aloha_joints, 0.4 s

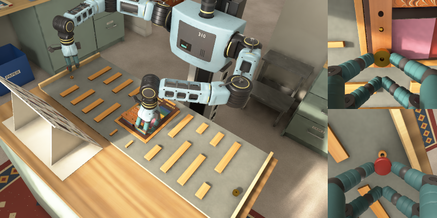R joints 108 72 -109 85 95 -88 128, 486 -451 81, 0 0 -100, -43 -90 0, 18, tips 18 -16 131, 19 18 131, -19 6 127, -19 -6 127. L joints 89 23 -88 80 -91 91 -126, 526 79 63, 0 0 -100, -100 4 0, 17, tips 19 16 130, 19 -17 130, -19 -6 129, -19 5 129. Torso joints 656. Base. Camera 1045 509 862, -58 -40 -71, -62 78 6
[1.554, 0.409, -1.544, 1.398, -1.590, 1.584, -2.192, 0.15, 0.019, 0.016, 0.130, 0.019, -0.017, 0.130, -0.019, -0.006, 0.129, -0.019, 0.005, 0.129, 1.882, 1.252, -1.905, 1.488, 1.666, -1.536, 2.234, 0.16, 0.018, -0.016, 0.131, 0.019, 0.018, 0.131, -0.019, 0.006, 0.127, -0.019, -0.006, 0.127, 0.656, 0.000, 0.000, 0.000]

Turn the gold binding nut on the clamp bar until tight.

[1.554, 0.410, -1.544, 1.400, -1.590, 1.584, -2.203, 0.18, 0.019, 0.018, 0.130, 0.019, -0.019, 0.130, -0.019, -0.008, 0.129, -0.019, 0.007, 0.129, 1.882, 1.252, -1.905, 1.488, 1.666, -1.536, 2.234, 0.03, 0.018, -0.006, 0.127, 0.019, 0.000, 0.125, -0.019, 0.001, 0.125, -0.019, -0.002, 0.125, 0.656, 0.000, 0.000, 0.000]
